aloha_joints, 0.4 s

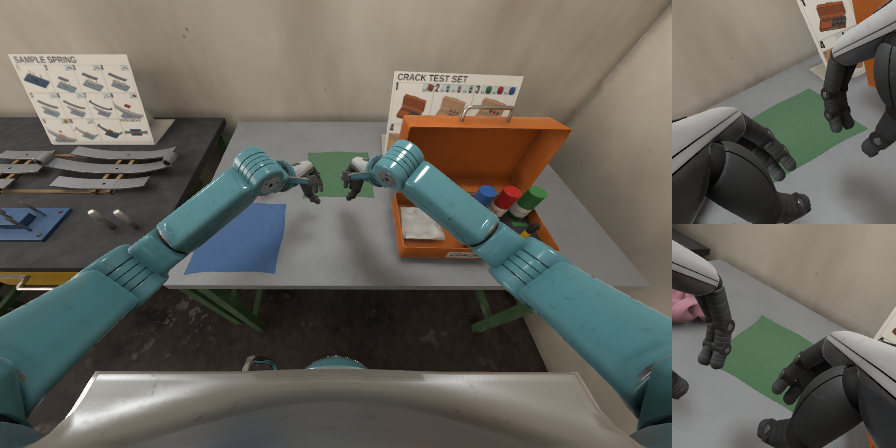R joints 50 19 -51 95 26 -71 57, 560 -35 953, 3 31 -95, 100 4 4, 28, tips 15 25 124, 21 68 125, 4 68 125. L joints 48 24 -50 99 29 -68 57, 548 51 951, 2 -36 -93, -100 5 -4, 26, tips 15 -27 125, 21 -67 125, 4 -67 125. Torso joints 352. Base. Head 0 54. Camera 125 0 1399, 58 0 -81, 0 -100 0
[0.833, 0.414, -0.869, 1.727, 0.512, -1.189, 0.999, 0.27, 0.015, -0.027, 0.125, 0.021, -0.067, 0.125, 0.004, -0.067, 0.125, 0.877, 0.331, -0.889, 1.655, 0.455, -1.243, 0.994, 0.29, 0.015, 0.025, 0.124, 0.021, 0.068, 0.125, 0.004, 0.068, 0.125, 0.352, 0.000, 0.000, 0.000, 0.001, 0.948]

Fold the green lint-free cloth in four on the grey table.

[0.937, 0.318, -0.926, 1.422, 0.497, -1.166, 0.874, 0.47, 0.015, -0.017, 0.125, 0.021, -0.077, 0.125, 0.004, -0.077, 0.125, 0.949, 0.285, -0.921, 1.390, 0.463, -1.186, 0.871, 0.47, 0.015, 0.016, 0.124, 0.021, 0.077, 0.125, 0.004, 0.077, 0.125, 0.352, 0.000, 0.000, 0.000, 0.002, 0.948]
